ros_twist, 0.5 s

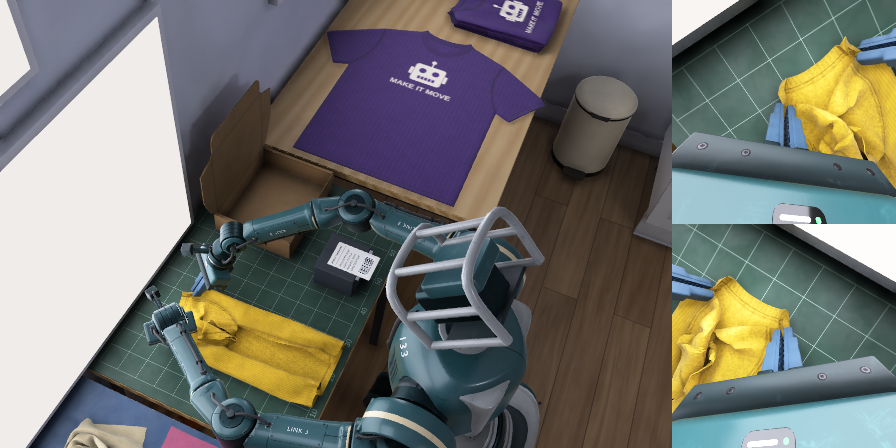R 675 -26 19, 34 36 -87, 73 -68 1, 3. L 663 108 19, 29 -24 -93, -67 -74 -1, 4. Base. Camera 12 729 1579, 23 -56 -79, -89 -45 6

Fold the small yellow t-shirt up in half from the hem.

right_twist: {linear: {x: -0.020, y: -0.002, z: 0.089}, angular: {x: 0.00, y: 0.00, z: 0.08}}
right_gripper: {position: 0.002}
left_twist: {linear: {x: -0.019, y: -0.001, z: 0.084}, angular: {x: -0.01, y: 0.00, z: -0.09}}
left_gripper: {position: 0.001}
cmd_vel: {linear: {x: 0.000, y: 0.000}, angular: {z: 0.000}}
